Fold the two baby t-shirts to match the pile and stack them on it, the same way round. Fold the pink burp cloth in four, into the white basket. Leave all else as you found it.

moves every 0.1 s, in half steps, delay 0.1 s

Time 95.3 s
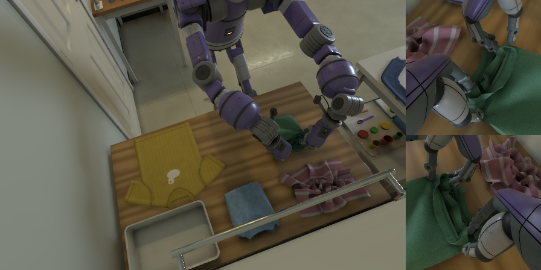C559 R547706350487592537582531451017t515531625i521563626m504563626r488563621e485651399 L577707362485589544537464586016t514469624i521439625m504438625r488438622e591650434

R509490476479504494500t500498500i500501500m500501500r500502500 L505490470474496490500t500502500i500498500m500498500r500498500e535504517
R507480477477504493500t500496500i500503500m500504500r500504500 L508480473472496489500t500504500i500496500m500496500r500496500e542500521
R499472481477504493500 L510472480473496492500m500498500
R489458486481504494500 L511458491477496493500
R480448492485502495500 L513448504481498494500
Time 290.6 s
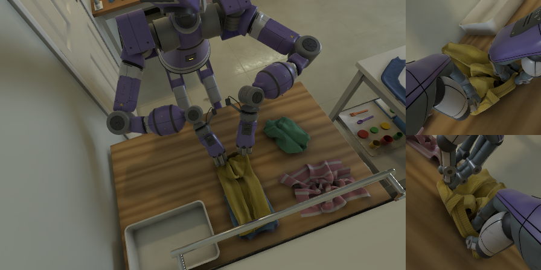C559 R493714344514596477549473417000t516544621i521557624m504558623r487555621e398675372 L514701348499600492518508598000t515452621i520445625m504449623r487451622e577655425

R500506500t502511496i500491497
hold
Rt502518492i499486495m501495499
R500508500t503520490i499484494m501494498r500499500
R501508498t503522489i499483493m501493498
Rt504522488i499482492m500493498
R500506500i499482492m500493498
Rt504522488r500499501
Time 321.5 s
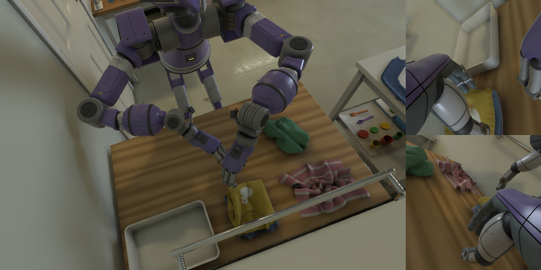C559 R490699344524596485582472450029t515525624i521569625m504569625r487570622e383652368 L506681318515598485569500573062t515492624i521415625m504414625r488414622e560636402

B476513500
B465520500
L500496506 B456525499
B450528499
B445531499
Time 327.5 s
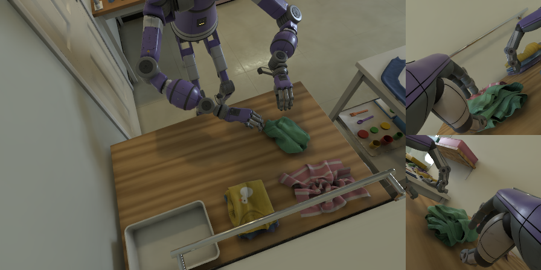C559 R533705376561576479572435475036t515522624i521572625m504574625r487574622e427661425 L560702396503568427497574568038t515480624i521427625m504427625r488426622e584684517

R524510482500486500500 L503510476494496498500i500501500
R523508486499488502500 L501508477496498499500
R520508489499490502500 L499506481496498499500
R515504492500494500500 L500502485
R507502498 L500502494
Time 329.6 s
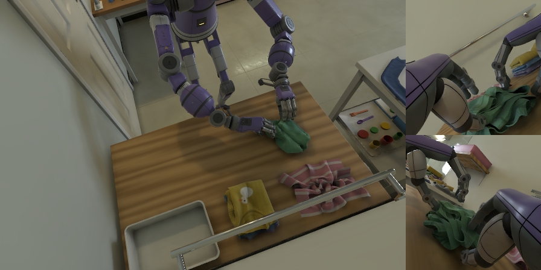C559 R543709371563577487575436484036t515521624i521572625m504573625r487573622e445660426 L562703384504564424496577564037t515479624i521428625m504427625r488427622e578688509

R511498499 L501498490m500501500r500501500e497498489
R509498498m501500500r500498500 L502496488m499500500r500502500e497498489
R509496498t500501500i500499500m500499500r500499500 L501496490i500501500m500501500r499500500e499496489
R507496498 L500498492e500498492
R506496500 L502498494e500498494
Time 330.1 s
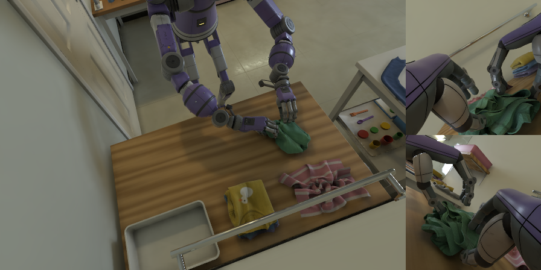C559 R545708371563577487575436484035t515522624i521572625m504572625r487572622e449660426 L562702381504564424496576564035t515478625i521428625m504428625r487428622e578687506

L499498496e499498496
R502498501 Le499498498
hold
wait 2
R499502502t500504500i500498500m500499500r500495500 L500500500498498499500t500497500i500501500r501504500
R498502501498498501500t501513497i500493498m500497499r500494500 L499502502t501490498i500505499m500502499r501506500
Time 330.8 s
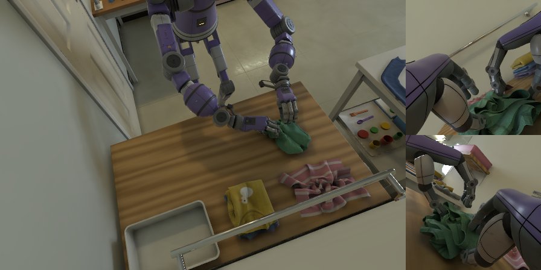C559 R546708371563577487575436484034t515522624i521571625m504571625r487572622e449659426 L562702380504564424496577564035t515478625i521429625m504428625r487428622e577687505

R496502501t502524493i499487497m500493498 Lt500496500i500504500m500504500r500503500
R496500499500500500500t503531488i499482495m500490497r500496500 L499502502t500492498i500504499r500503500
R498502499i499486496m500491498 L499502502t499502501i500500501m500500501
R496502501t501514494i500490496m501493498r500496500 L499504502t499498500i500503500m500504500r500503500
Rt502511495i500488496m501495499r500496500 L499504502t500500501i500503501m500505500
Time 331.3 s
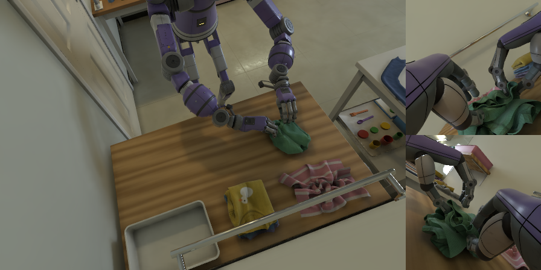C559 R545708371563577487575436485000t516546618i520559623m504561622r487564622e448660426 L562702381505564423496577564024t515471624i521433625m504431625r488434622e576688506

R496502501t502512495r500496500 Lt500495499i500503499m500503499r500504500
Rt501511496m500497500r500496500 L501502502t500499500i500501500m500501500r500503500
R498502501t501512495i499486496m500496500 L501502502t500497500i500504500m500504500r500504500
R498502501t501513494i499485495m500495499r500497500 L501502502i500503501
Rt502514493i499484494m500494498 L499502502t500497500i500504500m500505500r500503500
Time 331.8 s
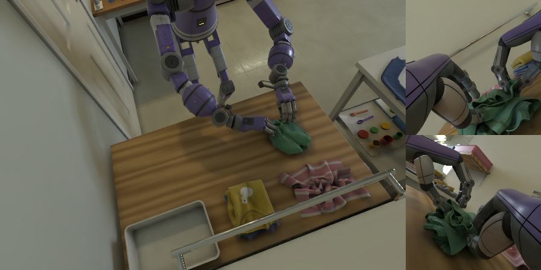C559 R544709371563577487575436485000t517547619i521560624m505558623r487558622e447660426 L562703381505564423496577564016t515469624i521438625m504437625r488439622e576689507

R498502499t502516493i500483494m500494498r500497500 L499504502t500497500i500503500m500504500
R498502499t502517492 L499504502t501492498i500506498m500502499r500505500
R498502501i499482493m500494498 L501504502t502480493i499513496m500505498r500505500
R498502501t502519490i498481492m500492497r500498500 L501502502t504470486i499518492m500509496r500505500
R496502501 L499502502
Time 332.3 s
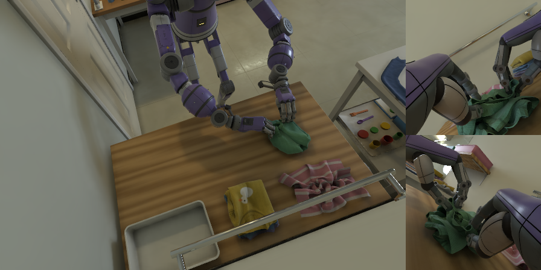C559 R544709371563577487575436485000t517547620i522559625m504558624r487555622e447660426 L562704382505564423496577564001t516460622i521445624m504442624r488444622e576689507

Rt502519491 L499502502i499516493
Lt503475488i498517493r500502500
Lm501506498
Rt502519490i497480492m501492497r500499500 Lt503475487i500518492m501507497r500502500
Lt505475487i503519492
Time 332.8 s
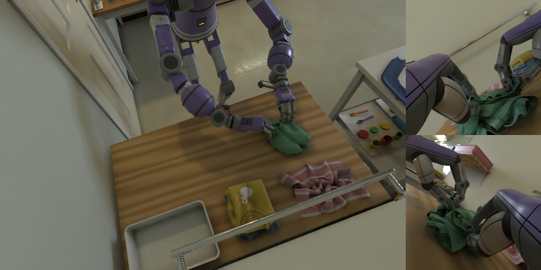C559 R543709371563577487575436485000t517548620i523560625m504557624r487554622e446660426 L562704382505564423496577564000t514457622i517444625m504445624r488447622e576690508

Ri497479492 Lt505474487i502519492m500508497r500502500
Rt502520489m500491496r500499500
Li492513494
Rt502521489i497479491r500499500 Lt503475487i492513494m501509496
Li494515493r500501500
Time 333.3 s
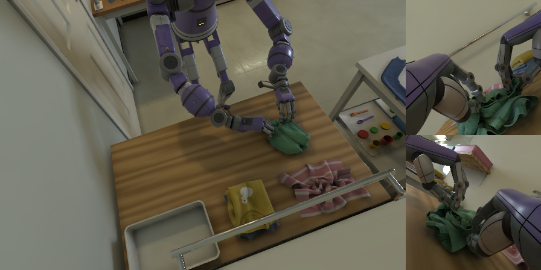C559 R543709371563577487575436485000t517547620i523559626m504556625r487552622e446660426 L562704382505564423496577564000t515455621i526448624m504445625r487450622e576690508

Li498518491
Li497518492m501511495
Ri498478491
Rr500499500
Lt507475487i499519491r500501499
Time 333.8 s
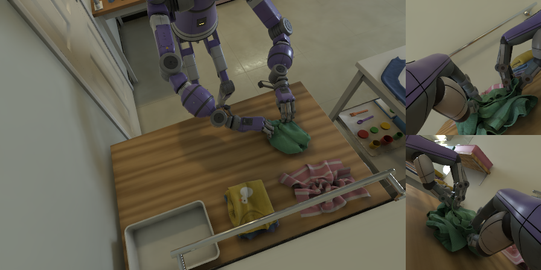C559 R543709371563577487575436485000t516548620i522559626m504556625r487552622e446660426 L561704382505564423496577564000t512455621i520447625m504444626r487450622e576690508

Rm501491496 Li500519491
hold
Lm500512494
hold
hold
hold
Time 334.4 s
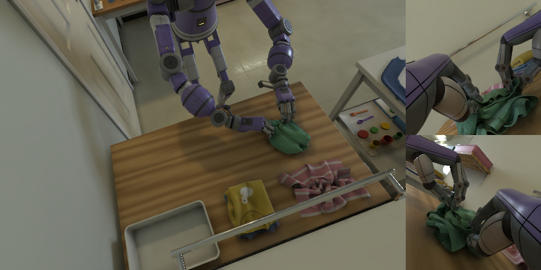C559 R543709371563577487575436485000t516547620i522559626m504556625r487551622e446660426 L562704382505564423496577564000t512455622i522448625m503444626r487451621e576690508

Lt507475487
R498494499500502500500 L502494501502500501500
R498486499500504500500 L502488499
R496474499500506500500 L503478497502502501500r500501500
R494466498500506500500 L503472497504504499500
R490460497500508500500 L507464498506504500500
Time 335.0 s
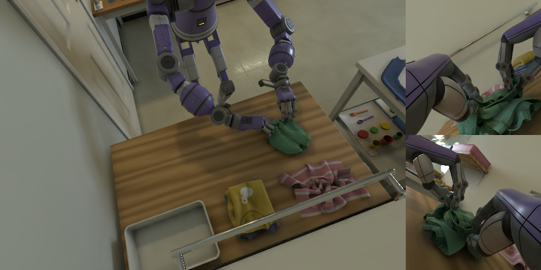C559 R543706371562577485575436483000t516547620i522559626m504555625r487551622e443659425 L562702382504565424496576565000t512455622i522448625m503444626r487452621e578687507

R490454499500512500500 L506460500506504500500
R490452499500514500500 L508458500506504500500
R487454500500512500500 L510460501508504500500
R485454500501512502500 L513460500508504500500
R484456499501514502500 L512460502508506500500
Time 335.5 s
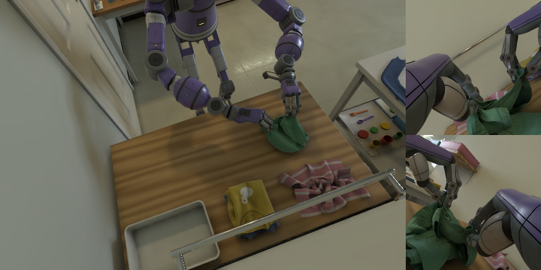C559 R540695370561577479573436475000t516547620i522559626m504555625r487551622e433652423 L564692382502569428498572569000t512455622i522448625m503444626r487452621e587675504

R483454501501516502500 L512460502508506500500e531436493
R483456501501514502500 L512460502508506500500
R483454501501514502500t503522489 L510460501508506500500
R483456501501514502500 L508460502509506498500
R483456501501514502500 L507458504509504498500
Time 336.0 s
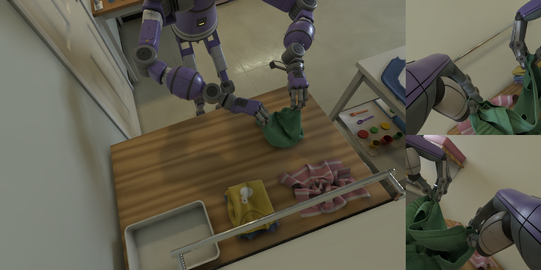C559 R535681370555579471570438464000t516548621i523559626m504556625r487551622e424643421 L567681383498575434502566575000t512455622i522448625m503444626r487452621e596656503

R480458502501512502500t503522488i497477490r500499500 L507460504508504500500
R480456502501514502500m500490495e481456501 L505458504508506500500
R480458502501514502500e483456501 L503460503506506500500
R481460501501512502500e482464503 L503462503506504500500
R483468501501510502500 L501468502506504500500
